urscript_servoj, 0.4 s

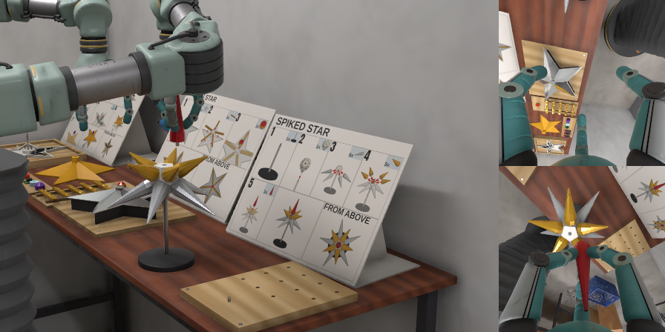R joints 97 25 -76 87 -135 136 -86, 529 -118 285, 0 0 -100, 15 -99 0, 17, tips 0 -15 145, 16 8 146, -15 9 146. L joints 112 30 -105 94 -104 104 -121, 517 147 256, 0 0 -100, -86 -51 0, 114, tips 0 65 146, 57 -32 146, -56 -33 147. Torso joints 381. Base. Camera -465 -1342 595, 68 69 -25, 72 -70 0
servoj([1.6999, 0.4338, -1.3336, 1.5242, -2.3569, 2.3706, -1.4942]) # right
rq_move(224) # right
set_thumb([0.000, -0.015, 0.145]) # right
set_index([0.016, 0.008, 0.146]) # right
set_middle([-0.015, 0.009, 0.146]) # right
servoj([1.9559, 0.5238, -1.8259, 1.6344, -1.8143, 1.8100, -2.1162]) # left
rq_move(51) # left
set_thumb([0.000, 0.065, 0.146]) # left
set_index([0.057, -0.032, 0.146]) # left
set_middle([-0.056, -0.033, 0.147]) # left
set_torso([0.381])
set_base([0.000, 0.000, 0.0000])

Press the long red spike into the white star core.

servoj([1.6523, 0.3879, -1.3140, 1.5836, -2.3645, 2.3417, -1.3997]) # right
rq_move(220) # right
set_thumb([0.000, 0.010, 0.129]) # right
set_index([-0.019, -0.010, 0.118]) # right
set_middle([0.019, -0.011, 0.118]) # right
set_thumb([0.000, 0.064, 0.147]) # left
set_index([0.057, -0.033, 0.146]) # left
set_middle([-0.056, -0.033, 0.146]) # left
